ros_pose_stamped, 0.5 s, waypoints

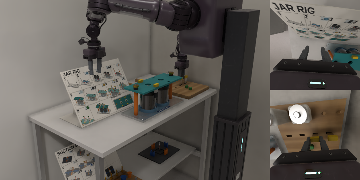R 453 -457 55, 0 0 -100, 0 -100 0, 31. L 521 266 243, 0 0 -100, 0 -100 0, 42. Base. Camera -578 1242 653, 61 -72 -33, -76 -65 0
right_pose: {position: {x: 0.4530, y: -0.4572, z: 0.0545}, orientation: {x: -1.000, y: -0.001, z: 0.000, w: 0.002}}
right_gripper: {position: 0.0308}
left_pose: {position: {x: 0.5212, y: 0.2657, z: 0.2429}, orientation: {x: 1.000, y: -0.001, z: 0.001, w: 0.002}}
left_gripper: {position: 0.0422}
base: {forward: 0.0000, left: 0.0000, turn_left: 0.000}

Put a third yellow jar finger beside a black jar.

right_pose: {position: {x: 0.4522, y: -0.4332, z: 0.1120}, orientation: {x: -1.000, y: 0.000, z: -0.001, w: 0.001}}
right_gripper: {position: 0.0179}
left_pose: {position: {x: 0.5213, y: 0.2656, z: 0.2428}, orientation: {x: 1.000, y: 0.000, z: 0.002, w: 0.003}}
